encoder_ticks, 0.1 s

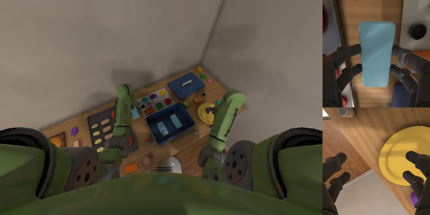R joints 26 -18 45 90 109 160 87, 394 -349 124, 0 0 -100, 100 -6 0, 92, tips 18 -54 147, 18 54 146, -18 54 147, -18 -54 146. L joints 2 -7 41 70 133 130 -114, 493 214 62, 1 0 -100, 43 -90 0, 43, tips 18 30 146, 18 -29 146, -18 -30 146, -18 30 146. Torso joints 737. Base. Head 0 60. Camera 100 0 806, 49 0 -87, 0 -100 0
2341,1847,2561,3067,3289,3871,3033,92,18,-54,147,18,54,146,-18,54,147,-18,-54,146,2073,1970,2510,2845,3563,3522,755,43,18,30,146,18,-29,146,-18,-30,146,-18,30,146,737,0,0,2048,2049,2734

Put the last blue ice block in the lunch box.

2342,1847,2561,3067,3289,3871,3033,92,18,-54,147,18,54,147,-18,54,147,-18,-54,147,2018,1901,2608,2883,3477,3650,730,28,18,8,139,18,3,134,-18,2,134,-18,-2,134,737,0,0,2048,2049,2734
